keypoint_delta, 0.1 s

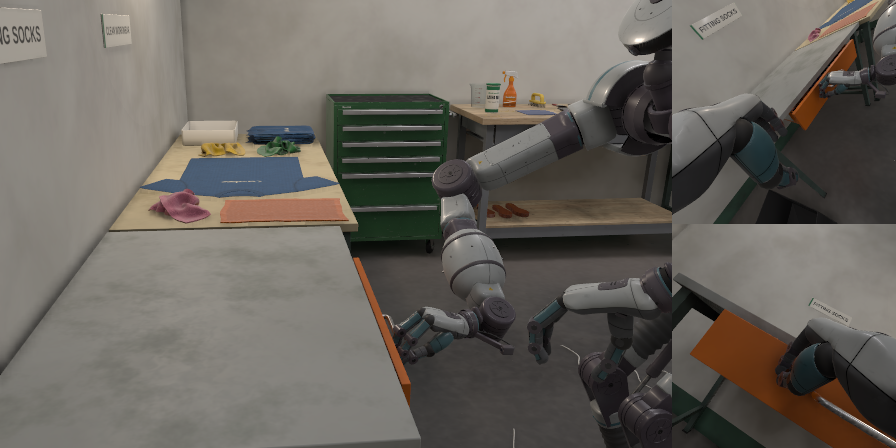R 144 677 1205, -76 57 -31, -53 -82 -22, 0, tips 21 50 153, 30 65 154, 6 61 152. L 370 492 871, -18 98 10, 87 20 -45, 64, tips 21 -16 153, 30 -100 155, 6 -100 155. Base. Camera 1394, 0 30 95, 100 -1 0

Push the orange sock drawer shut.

R491501500t501503499i499497499m499504502 L499500500504501498496500502t500500500i500500500 B500500500
